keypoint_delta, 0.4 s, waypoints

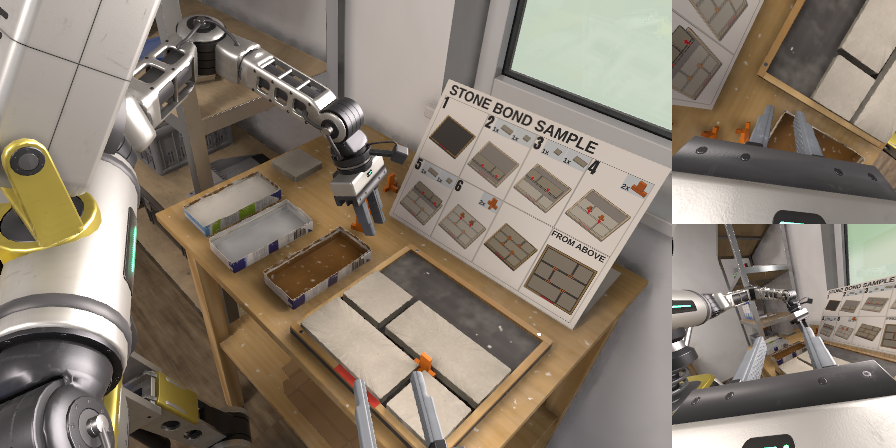R 58 502 302, -15 -16 98, 99 0 15, 52. L 70 637 725, 30 94 -17, -50 0 -86, 29. Base. Camera 726, 0 66 75, 100 0 0

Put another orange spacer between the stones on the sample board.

R500501500500499500500499500 L479518572506501506499500509 B500500500
